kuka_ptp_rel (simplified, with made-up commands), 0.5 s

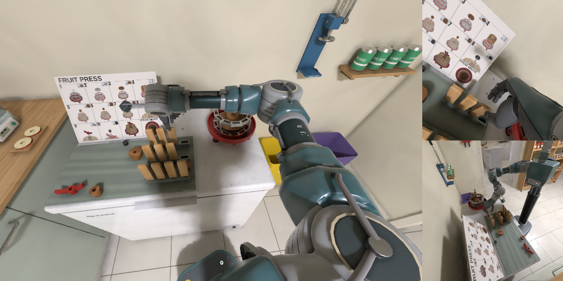R joints 81 36 -86 100 45 -86 85, 612 -96 154, 1 -1 -100, 94 -35 1, 26, tips 15 26 125, 23 67 126, 6 67 126, -9 40 66, -21 39 59. Torso joints 747. Base. Camera 122 -38 613, 56 -29 -77, -45 -89 0

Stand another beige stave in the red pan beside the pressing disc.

PTP_REL {A1 -2.13, A2 -0.44, A3 -0.72, A4 -0.96, A5 -2.12, A6 1.59, A7 0.78}
GRIP(0.0)
SET_thumb({thumb_x 0.2, thumb_y 6.5, thumb_z 0.1})
SET_index({index_x 0.1, index_y -9.1, index_z 0.0})
SET_middle({middle_x 0.0, middle_y -7.7, middle_z 0.1})
